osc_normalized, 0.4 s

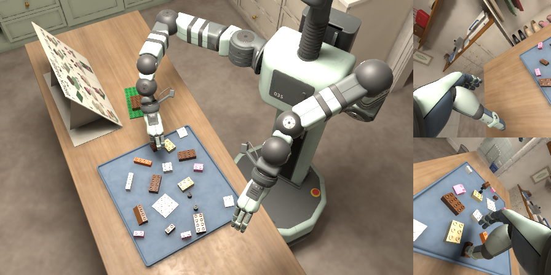R 416 -339 77, -1 -1 -100, 68 73 -1, 52, tips 13 7 104, 20 71 105, 5 72 105, -8 34 56. L 571 91 272, 0 0 -100, -100 0 0, 81, tips 13 10 103, 18 -89 104, 3 -89 105, -11 -90 102. Base. Camera 1022 268 1280, -48 -32 -82, -56 83 0

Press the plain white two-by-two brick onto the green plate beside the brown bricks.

[0.255, 0.368, -0.054, 0.004, -0.001, -0.017, -0.29, 0.000, 0.000, 0.000, 0.000, 0.000, 0.000, 0.000, 0.000, 0.000, 0.000, 0.000, 0.000, 0.000, 0.000, 0.000, 0.000, 0.000, 0.000, -1.00, 0.000, 0.000, 0.000, 0.000, 0.000, 0.000, 0.000, 0.000, 0.000, 0.000, 0.000, 0.000, 0.000, 0.000, 0.000]
